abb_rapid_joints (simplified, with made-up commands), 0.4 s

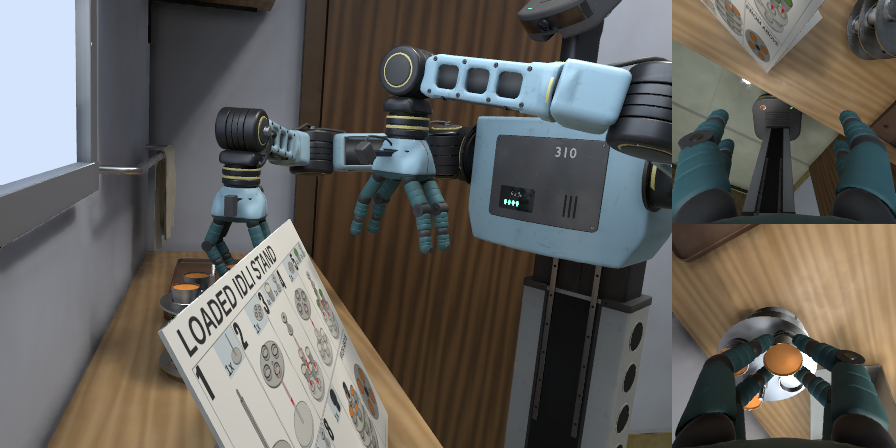R joints 81 53 -74 89 -95 99 87, 520 -292 154, -1 0 -100, -61 79 0, 17, tips 19 -17 130, 19 16 130, -19 16 130, -19 -17 130. L joints 104 6 -85 87 -76 97 -8, 409 -57 246, 0 0 -100, 0 -100 0, 112, tips 19 66 131, 19 -66 131, -19 -66 131, -19 66 131. Torso joints 666. Base. Camera 1002 455 386, -67 -72 -17, -74 67 7
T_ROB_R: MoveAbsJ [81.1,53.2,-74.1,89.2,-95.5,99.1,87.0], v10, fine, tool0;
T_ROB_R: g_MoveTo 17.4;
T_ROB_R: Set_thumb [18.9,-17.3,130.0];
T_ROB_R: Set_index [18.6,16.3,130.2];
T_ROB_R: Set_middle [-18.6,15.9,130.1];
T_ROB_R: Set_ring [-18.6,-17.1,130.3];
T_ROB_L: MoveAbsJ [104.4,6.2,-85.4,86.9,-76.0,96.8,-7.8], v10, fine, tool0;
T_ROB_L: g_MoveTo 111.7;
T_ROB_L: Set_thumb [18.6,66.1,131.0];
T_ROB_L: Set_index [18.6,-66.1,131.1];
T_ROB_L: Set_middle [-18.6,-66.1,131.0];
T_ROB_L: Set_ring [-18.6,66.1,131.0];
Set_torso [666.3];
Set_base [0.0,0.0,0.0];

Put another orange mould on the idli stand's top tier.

T_ROB_R: MoveAbsJ [80.8,52.4,-74.3,88.7,-95.9,98.3,87.2], v20, fine, tool0;
T_ROB_R: g_MoveTo 2.5;
T_ROB_R: Set_thumb [18.1,-9.5,127.4];
T_ROB_R: Set_index [18.6,3.6,125.4];
T_ROB_R: Set_middle [-19.6,2.3,124.4];
T_ROB_R: Set_ring [-18.6,-3.8,125.3];
Set_base [0.0,0.1,0.0];
